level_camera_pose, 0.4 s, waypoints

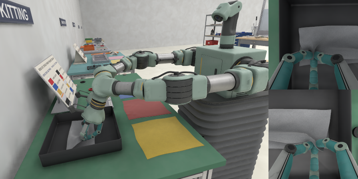R -246 435 724, -37 93 -8, 25 19 95, 2, tips 0 -7 145, 15 7 143, 3 3 144. L -226 433 573, -40 91 -9, -64 -21 74, 1, tips 0 9 144, 9 -5 143, -7 -2 143. Base. Camera 481, -2 37 93, 100 5 0
R438609431463593492525519595002t500500500i500500500m500500500 L444608393460591491436479574001t500500500i500500500m500500500 B500500500

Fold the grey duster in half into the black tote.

R442610432466594492526517595002t500513492i488494493m514488487 L448609394463593492435481574000t500489494i488506493m515507490
